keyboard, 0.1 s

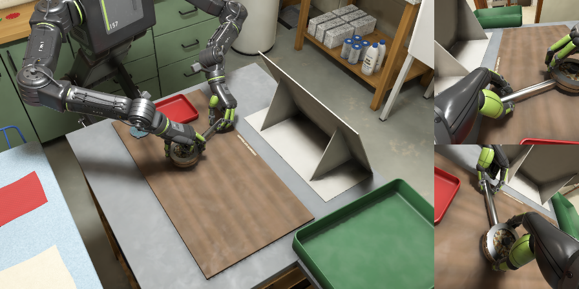R -109 952 855, -1 100 -1, 97 1 25, 84, tips 15 -2 125, 23 98 126, 5 97 125, -10 42 56, -22 41 51. L -8 972 992, -30 87 -40, -79 0 61, 16, tips 15 -32 124, 23 -62 125, 7 -64 125, -10 -43 56, -22 -42 51. Base. Camera 1001, 0 73 68, 100 0 0

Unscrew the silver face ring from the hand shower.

R> a1 w1 q11 x15 L> x15
